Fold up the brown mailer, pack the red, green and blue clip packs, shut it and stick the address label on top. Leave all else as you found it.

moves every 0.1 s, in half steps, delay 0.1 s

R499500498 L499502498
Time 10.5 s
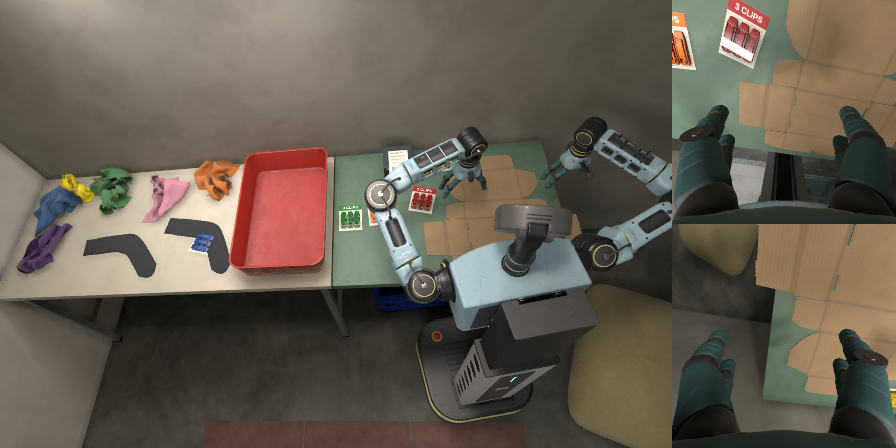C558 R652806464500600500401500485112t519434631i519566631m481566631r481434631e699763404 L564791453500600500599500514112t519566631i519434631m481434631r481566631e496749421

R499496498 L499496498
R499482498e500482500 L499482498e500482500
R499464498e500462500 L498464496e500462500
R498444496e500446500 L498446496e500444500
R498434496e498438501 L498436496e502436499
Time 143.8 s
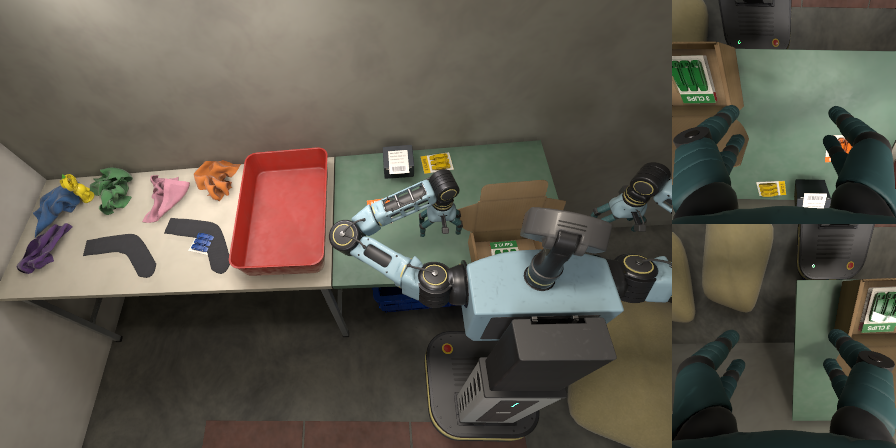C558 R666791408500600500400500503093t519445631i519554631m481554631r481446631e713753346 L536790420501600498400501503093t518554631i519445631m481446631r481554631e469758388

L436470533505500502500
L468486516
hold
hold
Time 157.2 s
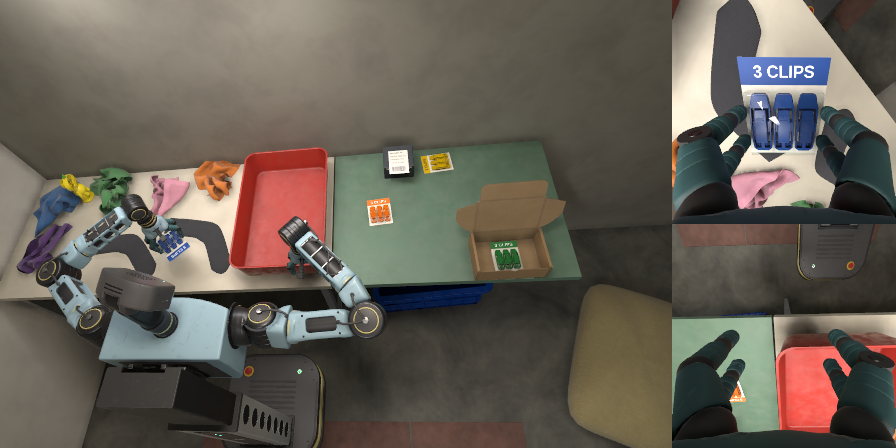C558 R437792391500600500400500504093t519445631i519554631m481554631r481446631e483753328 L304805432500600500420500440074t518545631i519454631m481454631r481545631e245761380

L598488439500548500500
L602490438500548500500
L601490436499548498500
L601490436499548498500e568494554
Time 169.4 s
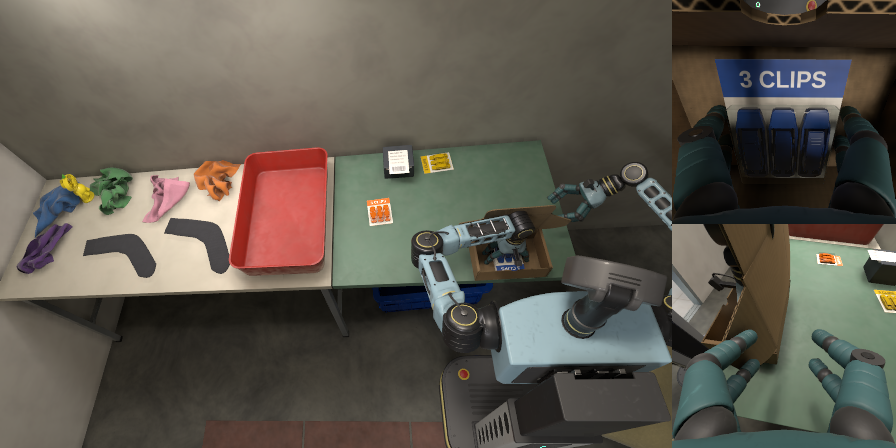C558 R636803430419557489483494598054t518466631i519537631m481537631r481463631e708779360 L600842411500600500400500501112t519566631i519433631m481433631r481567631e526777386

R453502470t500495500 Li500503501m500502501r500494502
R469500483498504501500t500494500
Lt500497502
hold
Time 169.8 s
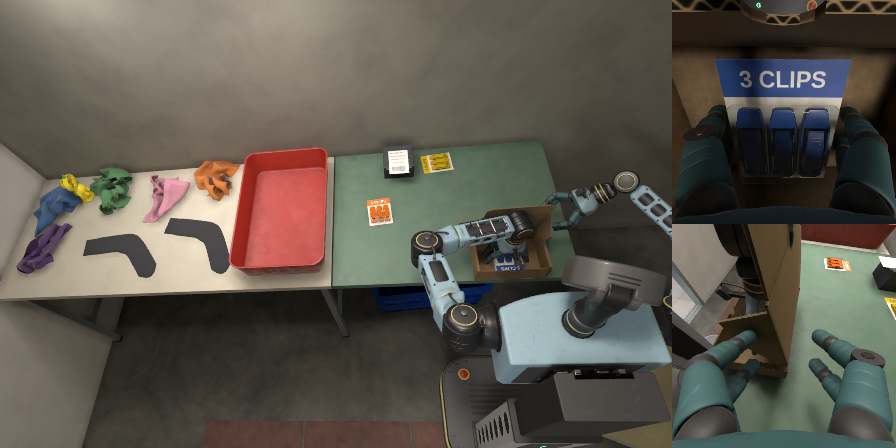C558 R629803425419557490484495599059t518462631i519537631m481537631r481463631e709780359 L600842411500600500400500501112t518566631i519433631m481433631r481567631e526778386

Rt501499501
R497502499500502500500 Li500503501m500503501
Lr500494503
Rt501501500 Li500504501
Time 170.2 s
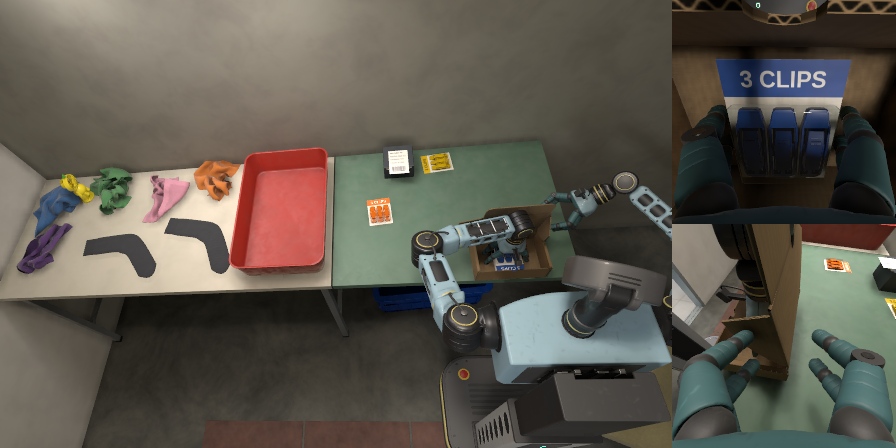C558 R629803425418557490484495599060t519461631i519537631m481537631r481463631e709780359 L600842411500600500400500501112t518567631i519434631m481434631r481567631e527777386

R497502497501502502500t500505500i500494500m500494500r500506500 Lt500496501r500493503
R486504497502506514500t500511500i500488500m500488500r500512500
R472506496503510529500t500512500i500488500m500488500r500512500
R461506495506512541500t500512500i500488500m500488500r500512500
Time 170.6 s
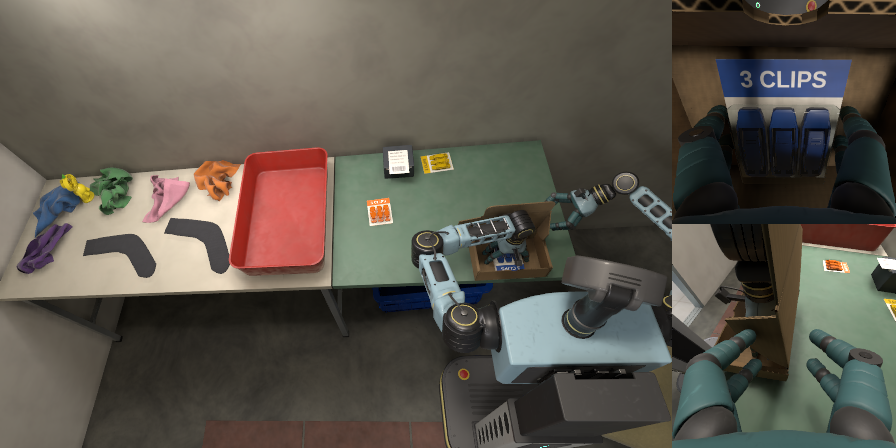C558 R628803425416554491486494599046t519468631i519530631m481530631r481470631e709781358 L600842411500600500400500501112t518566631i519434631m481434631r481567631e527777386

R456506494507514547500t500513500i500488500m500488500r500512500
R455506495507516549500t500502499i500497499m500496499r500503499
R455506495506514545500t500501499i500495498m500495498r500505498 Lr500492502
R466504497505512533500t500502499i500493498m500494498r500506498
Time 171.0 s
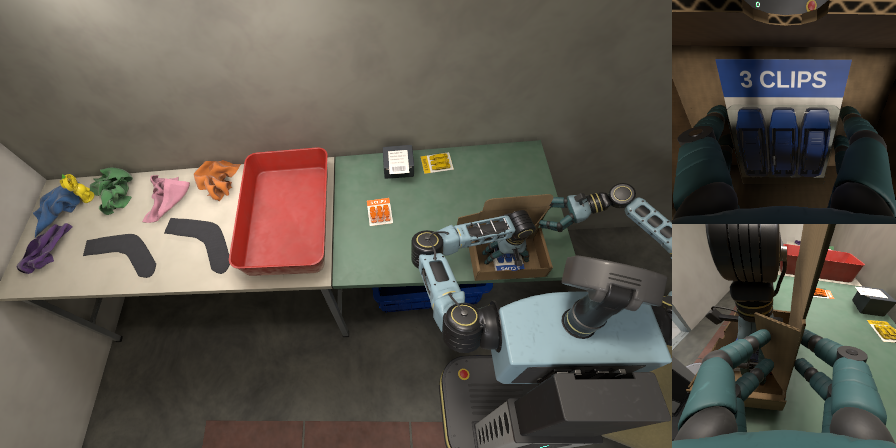C558 R621803425405532499495488599027t519478631i519521631m481519631r481481631e708789353 L600842411500600500400500501112t518566631i519434631m481434631r481567631e527777386

Rt500508499i500490498m500491498r500509498
Ri500490498m500492498r500509498
Rt500506499i500491498m500493498r500508498
R497502497501500502500t500505498i500491497m500492497r500510497
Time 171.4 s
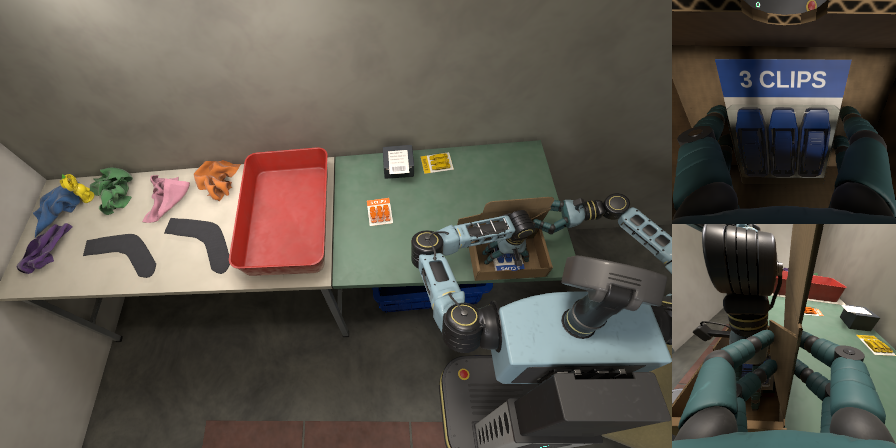C558 R618803425402521504501486599012t519485630i519513629m481511629r481487629e707792351 L600842411500600500400500501112t518566631i519433631m481433631r481566631e527777386

R499502498t500506499i500490497m500492498r500511497
Rt500506498i500491496m500491497r500511496 Li500505502
Ri500491497m500491497r500512496 Lt500496501r500492503
Rt500505498i500490496m500490496r500513495 Lm500504501
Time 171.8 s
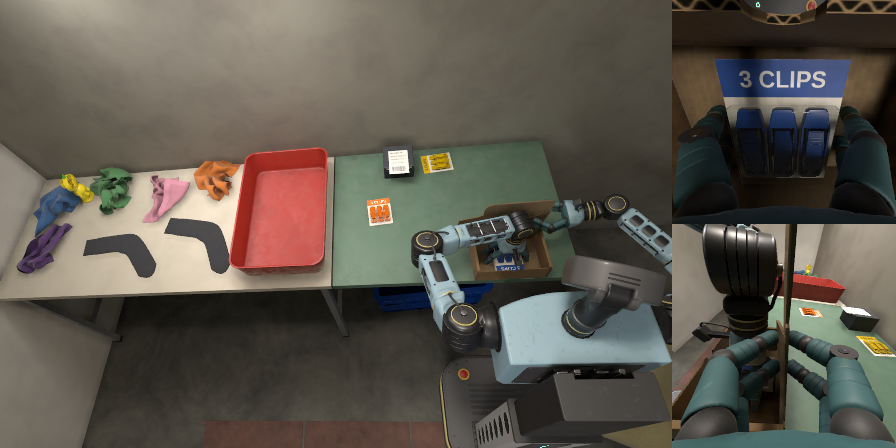C558 R618803425402520503501486599004t519489629i519509629m481508628r481489630e707792351 L600842411500600500400500501112t519566631i519433631m481433630r481566631e527777386

Rt500506498i500489495m500489495r500514494
Rr500513494 Lt500496502m500504502
Rt500505498i500490495m500490495 Li500505503
Rt500502500i500494498m500495498r500508497 Li500506503
Rt500499500i500497499m500498499r500505498
Lm500505502r500492503
Rt500501500
Rt500502499m500496498r500507497
Rt500503499i500495498m500494498r500508496 Li500506502
R498502496t500501499i500497499m500497499r500504498
R498502490t500499500i500499500m500501500r500499500e492496516
R499502487t500497500i500502500m500502500r500498500
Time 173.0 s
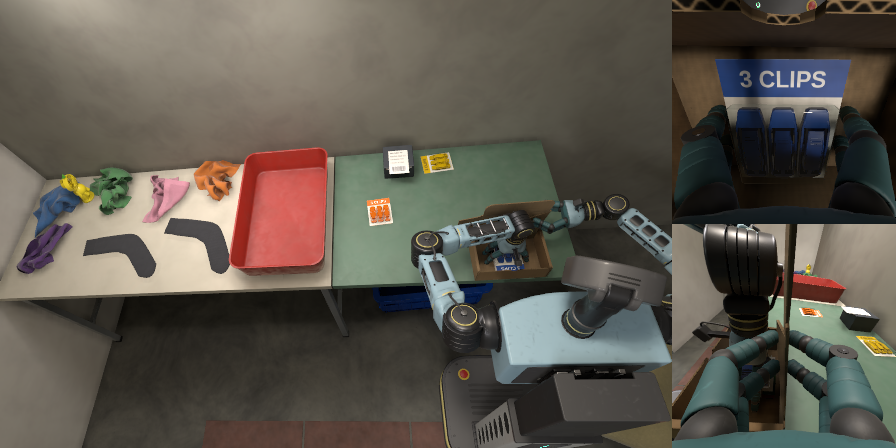C558 R618803424402520504501486599006t519487629i519510629m481509629r481488630e707792351 L600842411500600500400500501112t519566631i519434631m481434631r481566631e527777386

Rt500495500i500504500m500504500r500496500 Li500506502
R519500494t500488501i500513501m500513501r500487501 Lr500492504
R555498497502498499500t500473501i500529501m500528501r500472501
R587498490504494494500t500459499i500544498m500541500r500460499
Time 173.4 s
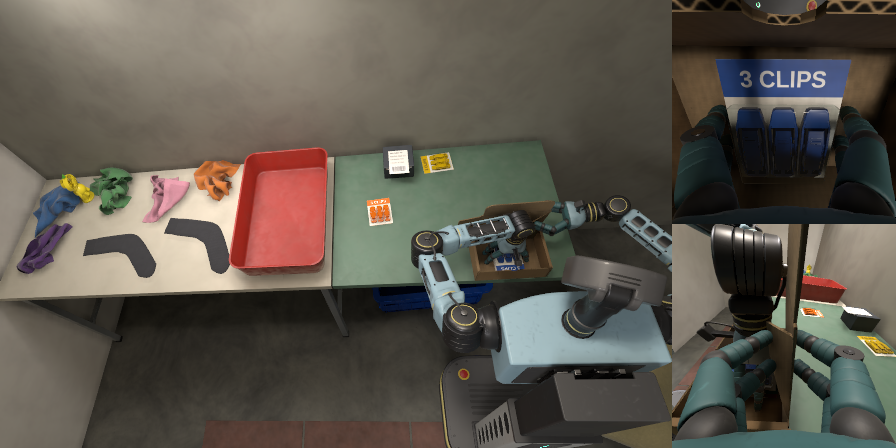C558 R621803423402521503501486599035t519473630i519523631m481523630r481475631e709791350 L600842411500600500400500501112t519566631i519434631m481434631r481567631e527777386

R600502475512484486500t500456497i500544498m500540500r500461499 Lr500491503
R595506463517476478500t500476500i500527500m500526501r500474500
R580508453523470473500i500515500m500517500r500484500
R561508459520474474500t500500502i500505501
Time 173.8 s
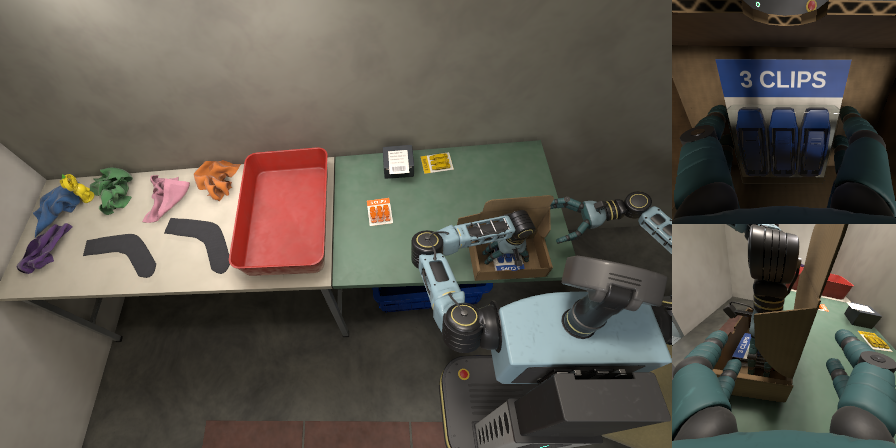C558 R637804418405532494486477596112t519434630i519565631m481564631r481436631e714786346 L600842411500600500400500501112t519566631i519434631m481434631r481566631e527777386

R538508471515482483500 Lr500491502
Lm500505501
hold
hold
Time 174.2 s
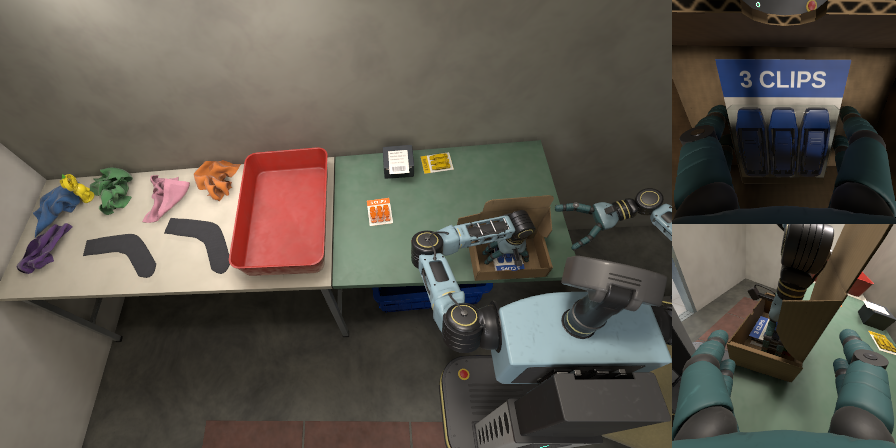C558 R640804415408537490480474594112t519434631i519566631m481566631r481434631e716783345 L600842411500600500400500501112t519566631i519434631m481434631r481566631e527777386

hold
R505502491507490491500 L499474487500498500500t500492501i500510501m500510501r500489502
R510504483516480480500 L500430478t500487500i500513500m500514500r500486500
R514504477522472474500 L501390471i500512500m500513500r500488500
R516504472524468470500 L498370468499496498500t500491499i500510499m500511500r500491499e494448511
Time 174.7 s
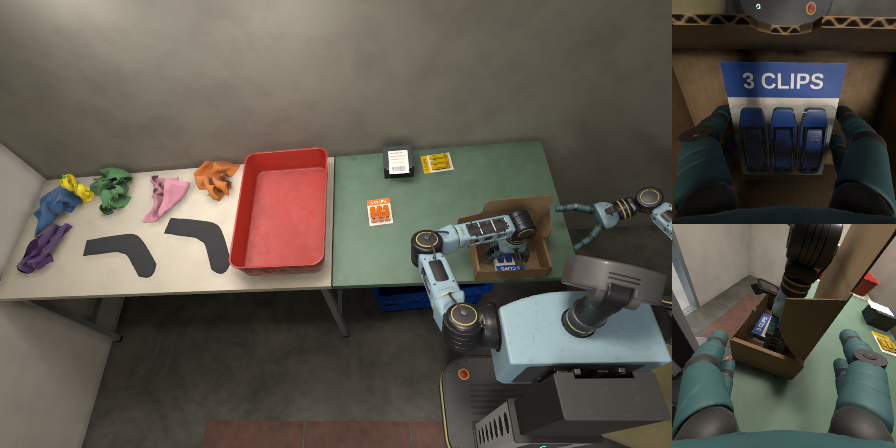C558 R642805414411543486472471592112t519434631i519566631m481566631r481434631e716782346 L600836410500600500400500500096t518556632i519443632m481444631r481555632e525775387

R518502471526468470500 L478382468495490493500t500489500i500510500m500512500r500490500e471452503
R516504472526468470500 L454404474489480489500t500489500i500511500m500512500r500489500
R516506472526468470500 L431434479485470485500t500489500i500511500m500511500r500489500
R514506472526468470500 L412458482482464482500t500496500i500509500m500505500r500496500
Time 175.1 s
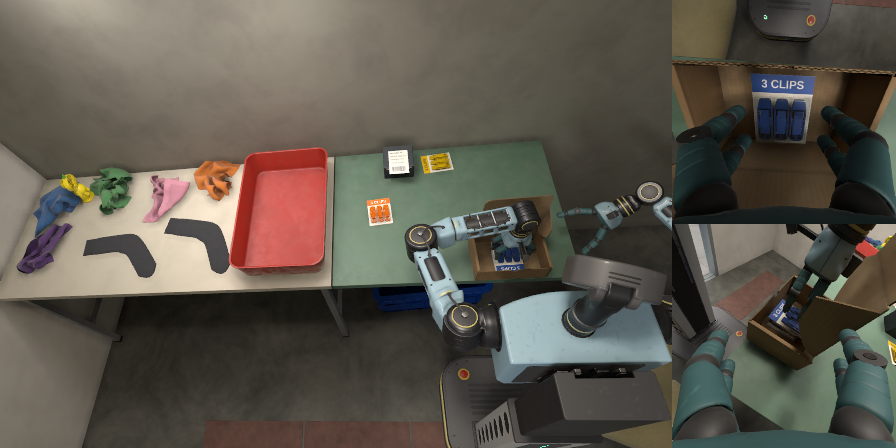C558 R645806410422559479452465580112t519434631i519566631m481566631r481434631e716779347 L596818406504600498400504493072t518543631i519455631m481458631r481544631e518768386

R514504472526466470500 L404472484479460481500t500496500i500504500m500504500r500496500
R514504472524466470500 L402478484478460479500t500499500i500501500m500501500r500499500
R510506472524468470500 L403482486478460479500t500488499i500516498m500517498r500483498
R506508472526468470500 L404482488478460479500t500498500i500502500m500501500r500497500
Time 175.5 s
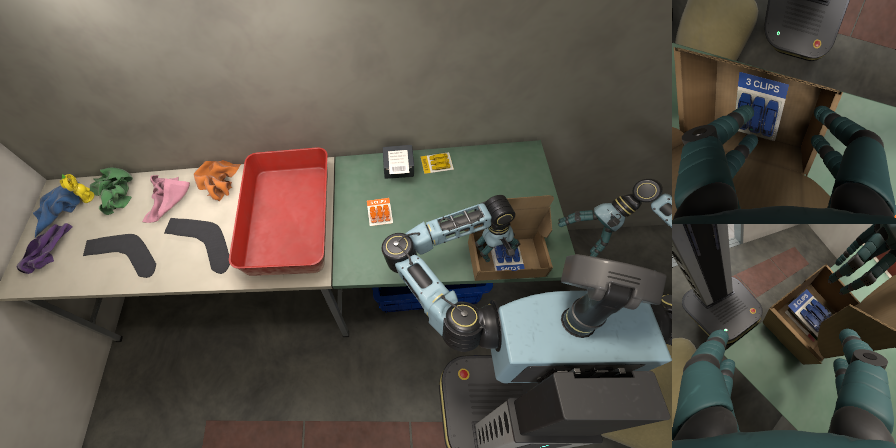C558 R647807406438574475432464564112t519434631i519566631m481566631r481434631e717777348 L582813403517598489405513472061t518538631i519461631m481462631r481539631e500769377

R497510471526470470500 L403482491478460479500i500499500
R488510472528470469500 L405482496478460479500r500505500
R476512473528470469500 L406484503478460479500
R463516474527470467500e471504549 L407486511478460479500
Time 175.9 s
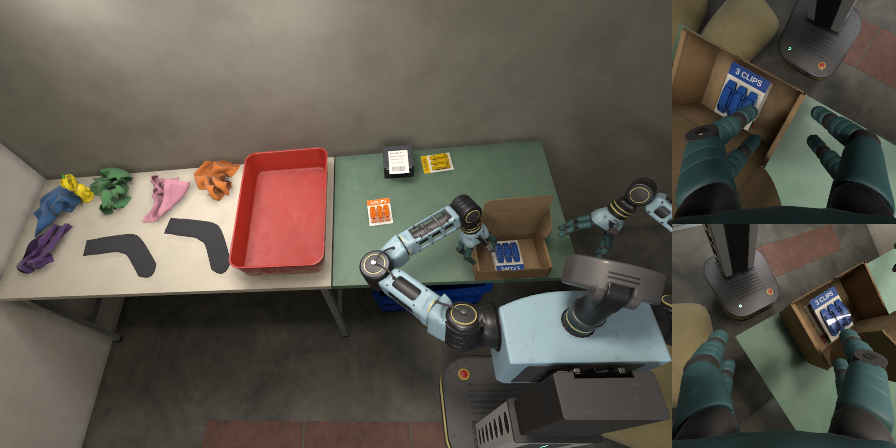C558 R647808402455587478417469547112t519434631i519566631m481566631r481434631e716776350 L568810402532593483416519450056t518536631i519464631m481464631r481536631e486769364

R448518474528472469500 L409486521478460479500
R434520476530472468500 L410486529480460478500
R421522477530474468500 L414486534481460480500
R408522482529472471500 L416488537481460480500
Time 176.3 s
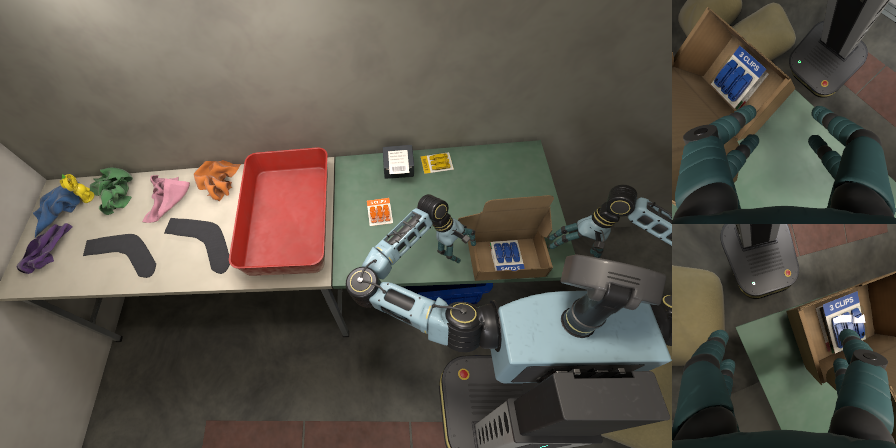C558 R639811398475596487406479528112t519434631i519566631m481566631r481434631e711777358 L554807406547586481432521430057t518537631i519463631m481463631r481537631e479767353

R393524493525472472500 L425490544481460480500
R378522508522472474500e376502608 L436492549480460478500
R367520523515474479500e362486605 L453492554480460478500e513508527
R366518537510478483500e357478592 L471492560480460478500
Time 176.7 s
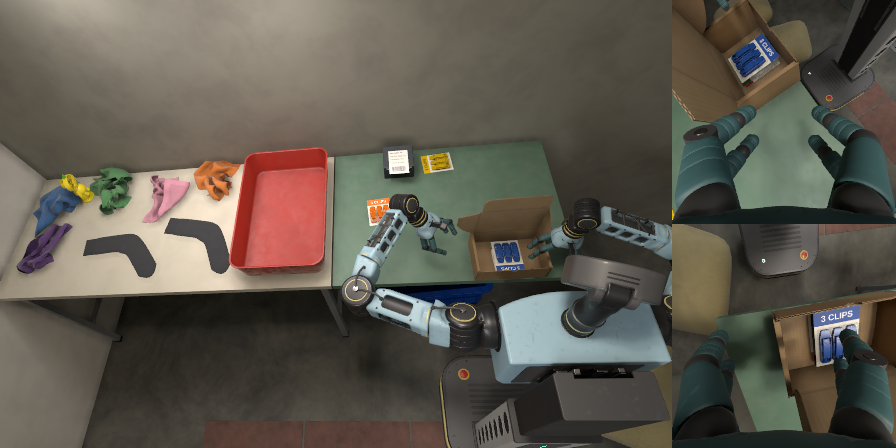C558 R620815399493600498401494510112t519434631i519566631m481566631r481434631e694779374 L541805415562577484454519413057t518537631i519463631m481463631r481537631e477766349

R378528540504482488500 L489494567481460480500
R398544541503486492500 L506496571481458480500
R431574537501490497500 L519498577481458480500
R462602533502494499500 L531498578481460480500
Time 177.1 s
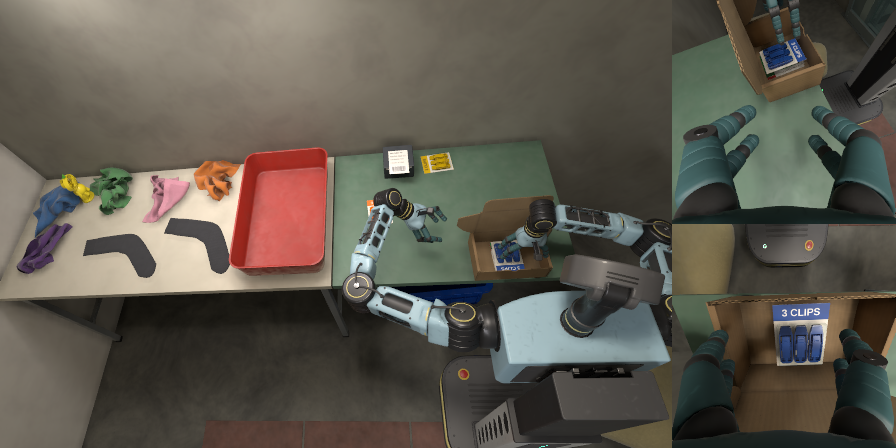C558 R603820405500600500400500501112t519434631i519566631m481566631r481434631e675778383 L540804425572569489474513404057t518537631i519463631m481463631r481537631e480768354

R487610525 L545498577483460479500
R500604515 L562498570483464481500
R505590507 L588498544488472486500
R504576500 L608498514e542516550
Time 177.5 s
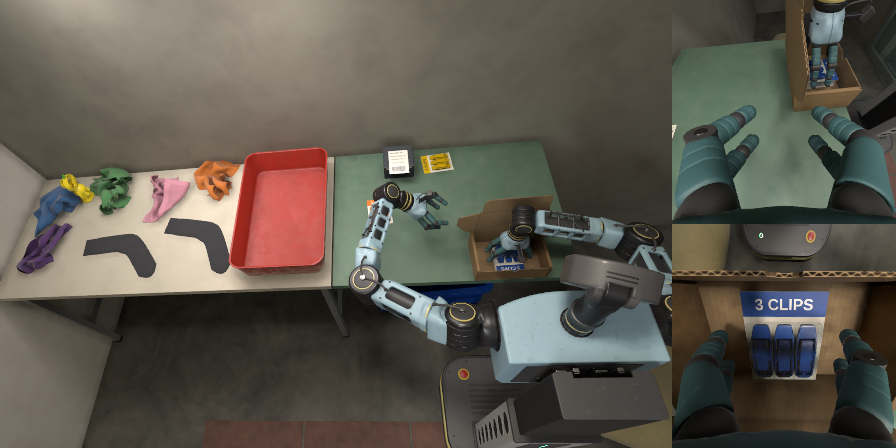C558 R600837410501600500400501499112t519434631i519566631m481566631r481434631e672784381 L549803439581559499497503400057t518537631i519463631m481463631r481537631e485771361

R504552498 L594500476500506496500e532512536
R503528497 L565500447506524498500e524508527
L546504429508534499500e517508519
Rt500501500m500499500 L543508428506530500500
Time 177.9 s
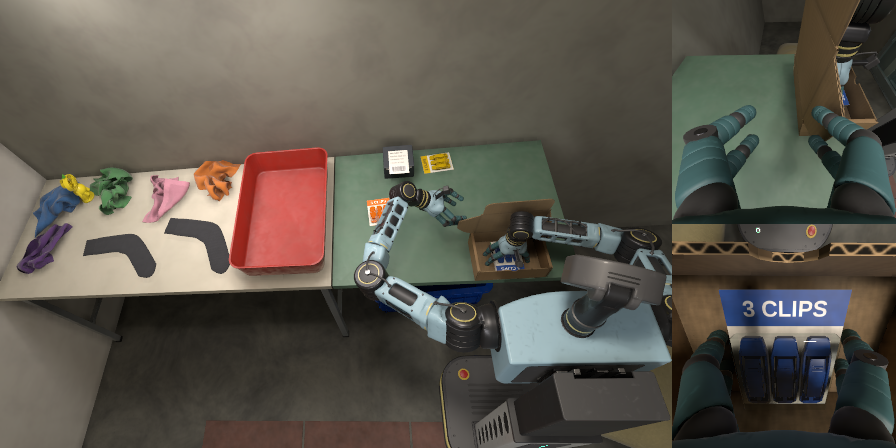C558 R600842410500600501400500499112t519433631i519566631m481567631r481433631e672785380 L561803433582557494490504401057t518536631i519463631m481463631r481537631e486772363

L554506438504516498500t500501500
Rt500502501r500502501 L560504451500502500500t500503500
L550502468t501505500
Rt500503501r500503501
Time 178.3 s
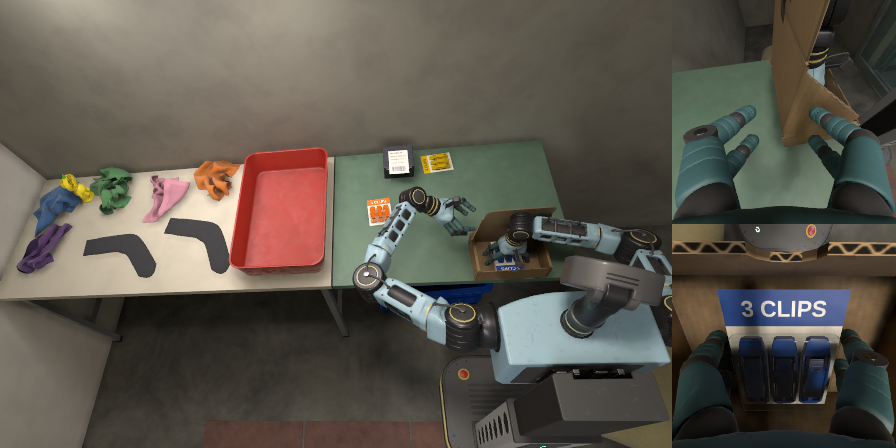C558 R600842410500600500400500499112t519432630i519566631m481566631r481432630e672786380 L568803426581557490483506402055t518534631i519463631m481463631r481537631e485773361

L514502492t501505500
Rr500503501
Rt500503501i500499500m500499501
hold
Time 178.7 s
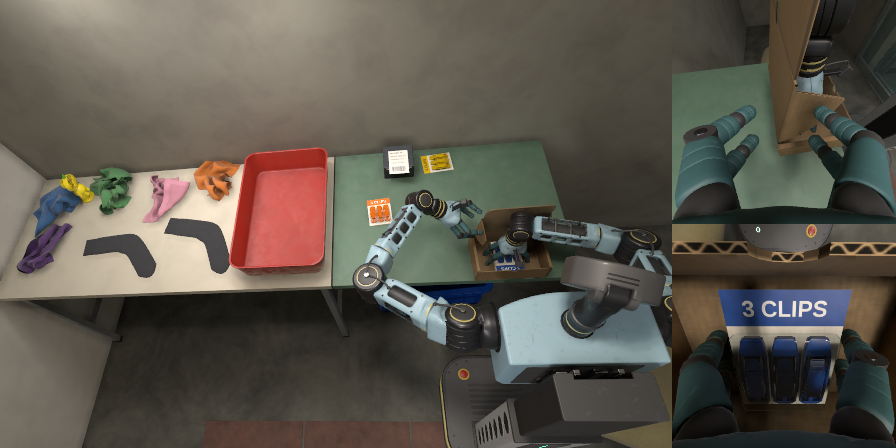C558 R600842410500600500400500499112t519433630i519567631m481567631r481433630e672786380 L570804424581557490484505401060t519539631i519463631m481463631r481537631e485773361

L510502498501496491500t500488500i500512500m500512500r500488500
Rt499503502r500503502 L523504497503492477500
Rm500498501 L535504496504488464500t500488500i500512500m500512500r500488500
Rt499504502i500498501r500504502 L542506496508486456500t500488500i500513500m500513500r500488500
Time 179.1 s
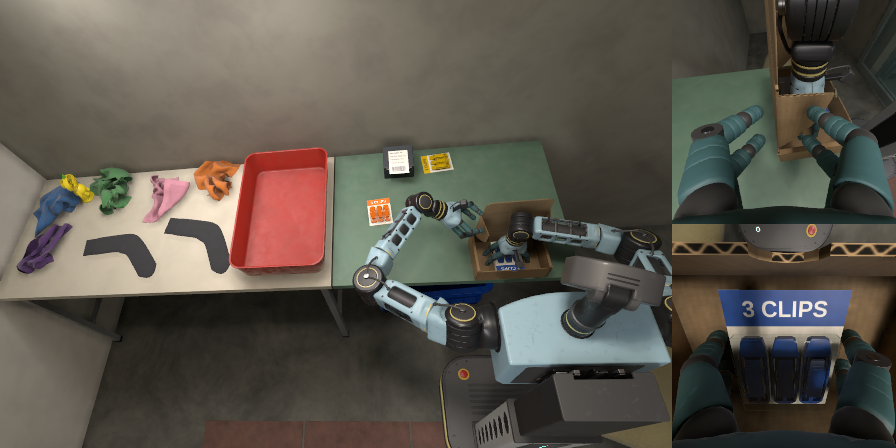C558 R600842410500600501400500499112t518433631i519567630m481567631r481433631e672786380 L573803424587549493487508401039t519528631i519474631m481473631r481526631e485775360

Rt500504501 L544506497507484454500t500497501
Rm500498501 L546506496508484451500t500498499i500507498m500507498r500494498
Rt500504501 L538504497506486458500
L524504496t500491498i500509497m500508497r500492497
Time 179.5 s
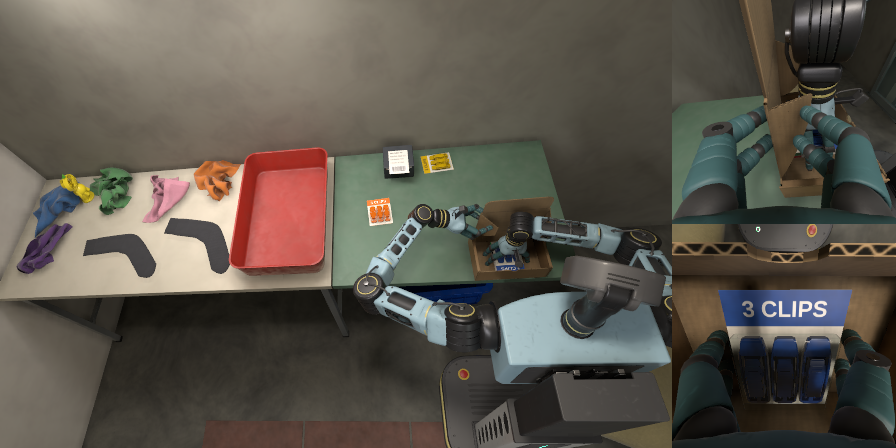C558 R600842410500600501400500499112t519434631i519567630m481567631r481433631e672786380 L580803424597526501498513401025t519523630i519482631m481483630r481518630e485783356

Ri500498502 Li500510497m500508498r500491498
Rt500504502m500497501r500504501 Lt500493499i500510497m500508498r500491498
Lt500495499i500509497m500508498r500491498
Rr500504501 Lt500495499i500509498m500509497r500490497
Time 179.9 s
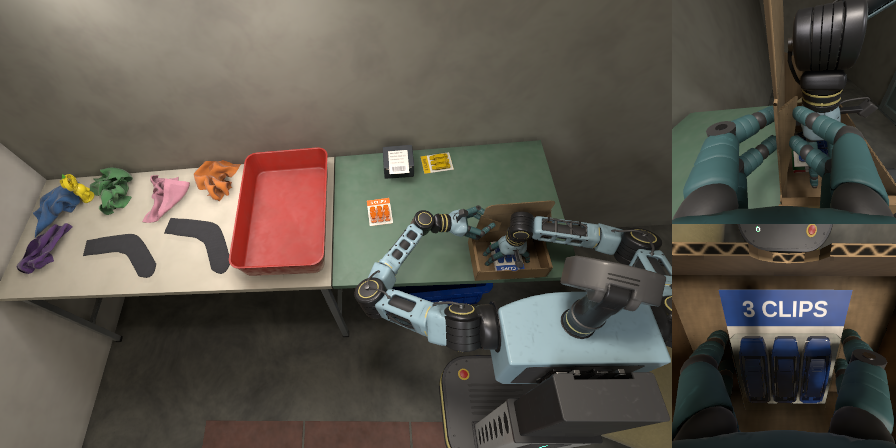C558 R600842410500600501400500499112t519434631i519567631m481567631r481434631e672786380 L581804424598521504501514401009t519515629i519490628m481490629r481512629e486785355

Ri500497501 Lt500494499i500509497m500509497r500489497
Lt500494498i500509496m500510496r500488495
Rr500504502 Lt500494498i500510496m500511496r500487495
Lt500493498i500512495m500512495r500486494
Ri500497501 Lt500494498i500511495m500511495r500487494
Rt500505502m500496502r500505502 Lt500496498i500508496m500509496r500490495
R502512495t500509501i500492501m500492501r500509501 Lt500499499i500504498m500505498r500494497
R503476486t500513500i500487500m500487500r500513500 Li500503499m500503499r500495498
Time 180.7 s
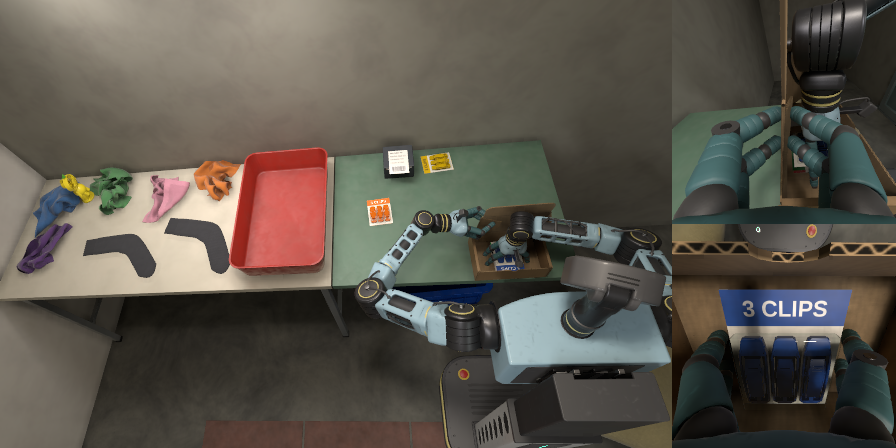C558 R600842410500600500400500499112t519434631i519566631m481566631r481434631e672786380 L581804424598521504501514401005t519513629i519492628m481491629r481511629e486785355

R503432477 Lt500499500i500502499r500495498
R502388469t500512500i500487500m500487500r500512500e507454517 Lt500498499i500504498m500505498r500493497
R502364464500502500500t500511500i500489500m500488500r500511500 Lt500497499i500506497m500506497r500491496
R502362464500512500500t500512500i500488500m500488500r500512500e503430523 Lt500496499i500508497m500508497r500490496
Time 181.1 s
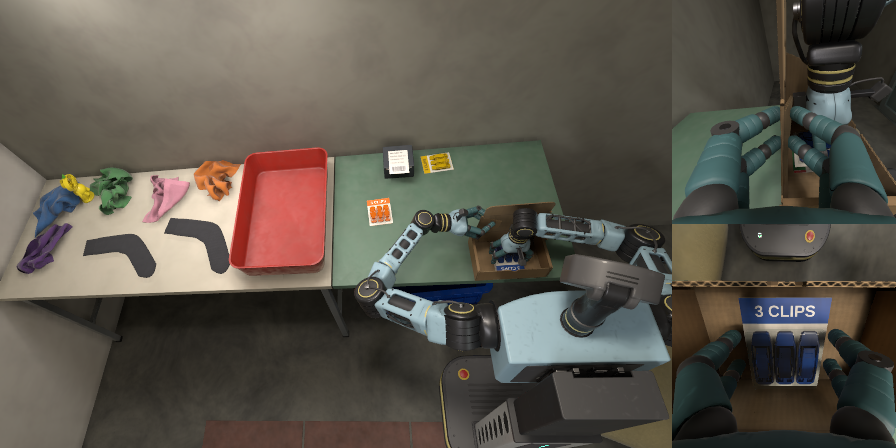C558 R600828407500600501400500500084t519451631i519551631m481551631r481449631e673781382 L581803424598521504501514401005t519513629i519492628m481491629r481511629e486784355

R501366467501524502500t500511500i500488500m500488500r500512500e501416523 Lt500498500i500505498m500505498r500492497
R503378471501536502500t500511500i500489500m500488500r500511500e502410521
R503388475502544504500t500510500i500489500m500488500r500512500e502406516 Lt500497499i500506497m500506497
R503398477502548504500t500505500i500495500m500495500r500505500e506410510 Lr500491496
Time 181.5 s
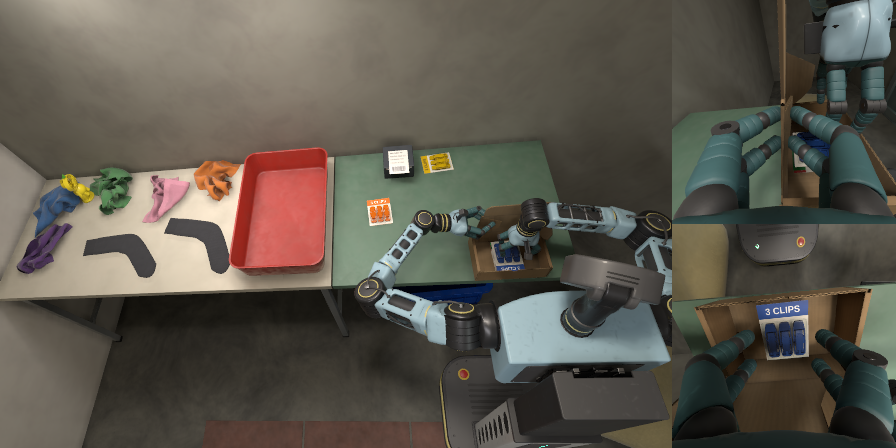C558 R600808402499600502401499515056t519465631i519538631m481536631r481463631e675768385 L581803424598521504501514401005t519513629i519492628m481491629r481511629e486784355

R502402480502550504500t500504500i500495500m500495500r500505500e502414506 Lt500499500i500504499m500504499r500494498e516504522
R500404480502552504500t500505499i500493499m500493499r500507499e501418502 Lt500501500i500502499m500502499r500496498
R499404483502552504500t500515497i500478495m500478495r500522495e497424499
R499406487502552504500t500504499i500493499m500493499r500507499e496422495 Li500502500m500501500r500496499
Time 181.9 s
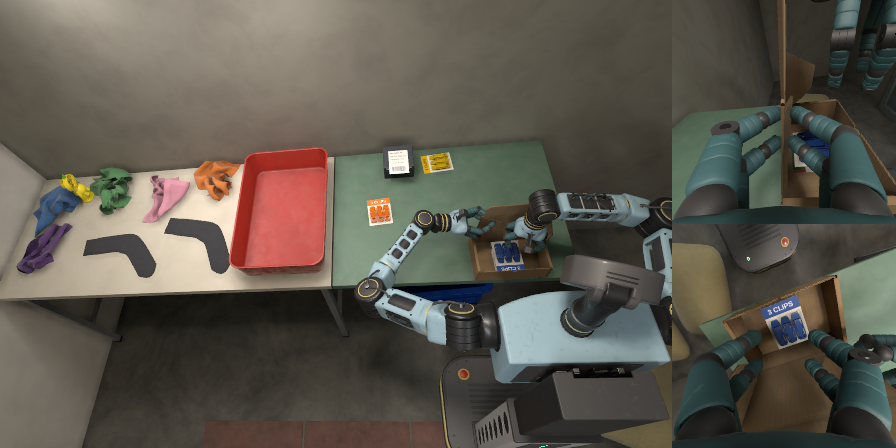C558 R600792400498600504409496542038t519473630i519527630m481526630r481473630e676754386 L581803424598521504501514401006t519514630i519491629m481491629r481511629e486784355

R498408494503550503500t500495501i500504501m500505501r500495501e491424493 Lt500499499i500503499m500503499r500495498
R495410504503550503500r500490502e486434493 Lt500496499i500506498m500507498r500492497
R493412514503550503500e481434491 Lm500506497
R491416525502550506500e478434488 Lt500497499
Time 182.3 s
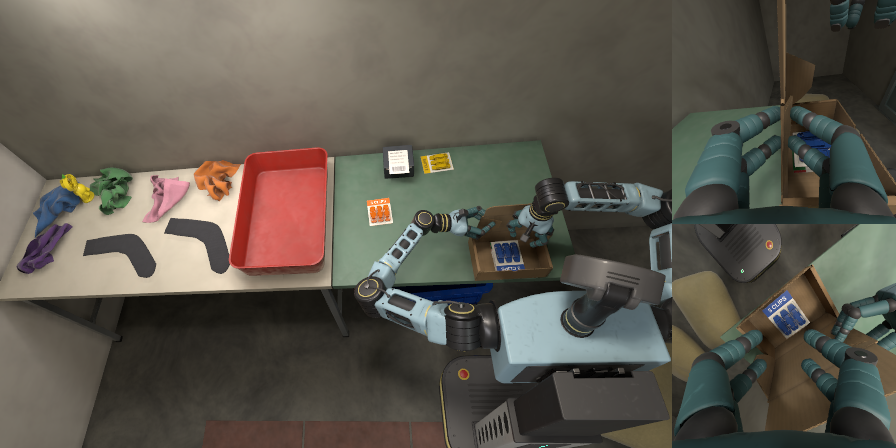C558 R599778400498600506425494566045t519469631i519530631m481530631r481470631e674741384 L581803424598521504501514401005t519513629i519492629m481491629r481511629e486784355

R490422534504550505500e474442489 Lt500499499i500504498m500504498r500494497
R491436545504550505500e469458493 Lt500499500i500503499m500503499r500495498
R491454556504550505500e464474498
R494474568504550505500 Lm500504499r500494498
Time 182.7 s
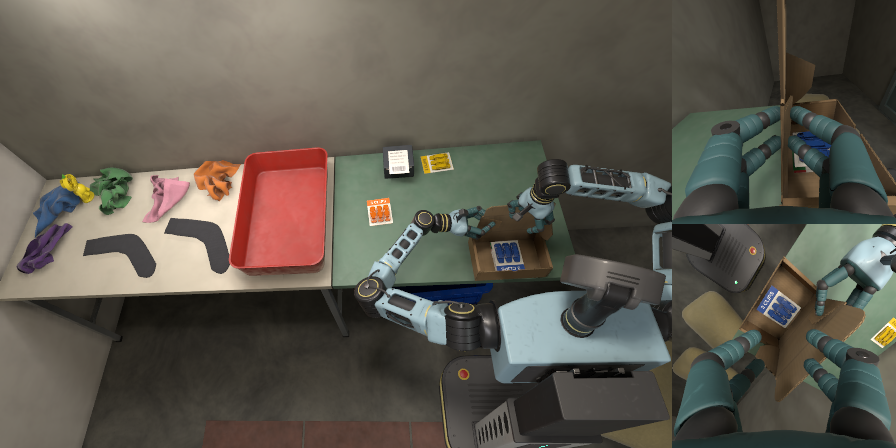C558 R597766409497600509449491586046t519469631i519531631m481531631r481469631e671732382 L581804424598521504501514401005t519513630i519491629m481491629r481511629e486784355

R494490578506550504500
R497500586506550504500 Lm500503499r500496499
R496508588505550502500 Lt500501500i500502499m500502499r500497499
R496510588505550502500 Li500501499m500501499r500498499
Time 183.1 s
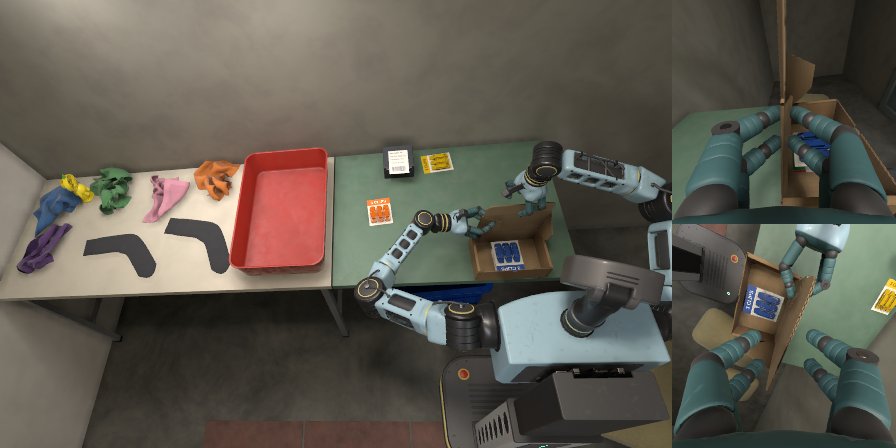C558 R596765421498599511471489595046t519469631i519531631m481531631r481469631e665731383 L581803424598521504501514401006t519513630i519491629m481491629r481511630e485784355

R497514586505548502500 Lt500501500i500499500m500500499
R498520568506540504500 Li500501500m500501500
R500530546505532502500 Lt500498499i500504499m500504499r500495498
R501544513 Lt500497499i500506498m500506498r500493497
